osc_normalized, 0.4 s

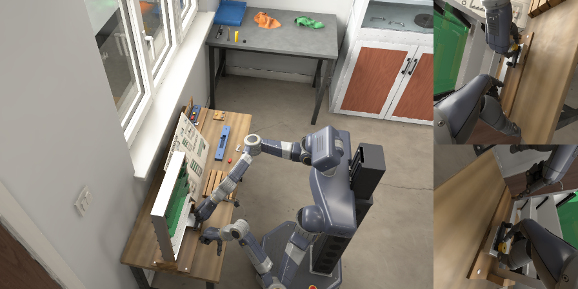R 589 126 62, 56 -13 -82, 21 98 -1, 15, tips 15 26 124, 15 68 124, 7 44 74, -10 40 65, -21 39 59. L 502 288 96, 21 35 -91, -86 51 0, 71, tips 15 12 123, 15 -104 124, 6 -44 74, -10 -40 66, -21 -39 60. Base. Camera 309 996 1617, 14 -65 -74, -98 -20 -1

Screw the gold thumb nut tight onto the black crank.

[0.018, -0.022, 0.002, 0.001, -0.003, 0.749, 0.60, 0.001, -0.026, 0.007, 0.001, 0.019, 0.007, -0.001, -0.002, 0.002, 0.000, 0.000, 0.000, -0.006, 0.003, 0.006, 0.000, 0.000, 0.000, 0.000, 0.000, 0.000, -0.47, 0.000, 0.000, 0.000, 0.000, 0.000, 0.000, 0.000, 0.000, 0.000, 0.000, 0.000, 0.000, 0.000, 0.000, 0.000, 0.000, 0.000, 0.000]
